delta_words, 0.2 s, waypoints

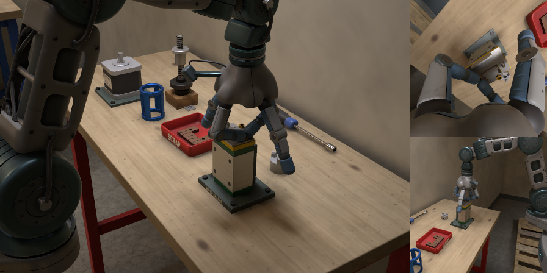R 67 458 775, 0 100 0, 77 0 63, 2, tips 0 -10 128, 105 0 152, 0 10 128, -106 0 151. Camera 1396, 0 50 87, 100 1 0

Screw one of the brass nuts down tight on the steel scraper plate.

R up 1 ccw 15 open 4t500497500i505500496m500503500r495500496
